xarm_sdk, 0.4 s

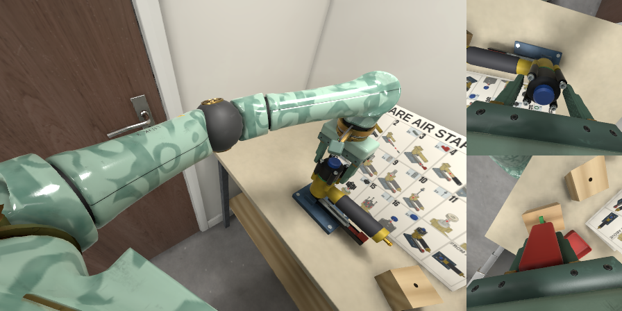R 313 -383 172, 0 1 -100, 92 40 0, 42. L 543 -25 170, 0 0 -100, 48 88 0, 72. Base. Camera 131 38 569, 60 33 -73, 49 -87 0
right.set_servo_cartesian([313.3, -383.4, 171.8, -179.9, -0.5, 113.8])
right.set_gripper_position(324)
left.set_servo_cartesian([542.8, -25.3, 169.9, -179.9, 0.1, 151.5])
left.set_gripper_position(559)
base.move(0.0, 0.0, 0.0)

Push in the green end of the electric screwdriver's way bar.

right.set_servo_cartesian([315.5, -380.3, 234.7, -180.0, -0.2, 113.8])
right.set_gripper_position(247)
left.set_servo_cartesian([542.5, -25.1, 170.0, -179.9, 0.1, 151.5])
